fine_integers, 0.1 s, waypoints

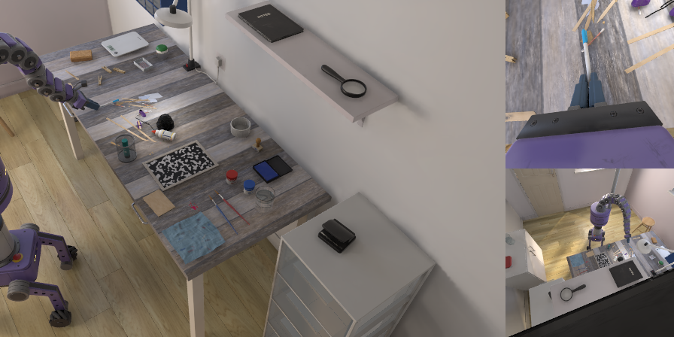R 471 506 32, 63 30 -71, 43 -90 1, 7. Base. Camera 812 -1352 1538, 16 66 -73, 98 -17 6
47084,50634,3155,-26984,-6131,-11056,725,0,0,0

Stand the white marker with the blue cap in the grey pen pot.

47898,49477,10155,-26624,-10567,-11848,703,-45,39,0
